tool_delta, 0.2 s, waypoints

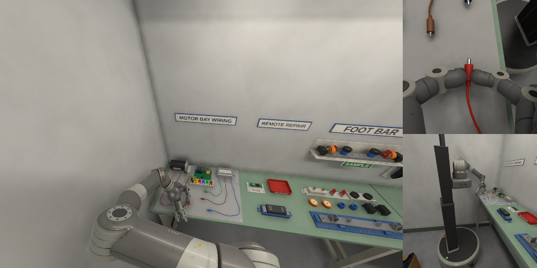R -86 865 423, 56 81 -16, -28 1 -96, 5, tips 0 -16 158, 30 98 175, 0 12 161, -30 103 173. Base. Camera 1740, 0 60 80, 100 0 0

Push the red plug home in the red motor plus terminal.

R512495485500491503495t500510494i500498500m500483489r500505497 B500500500
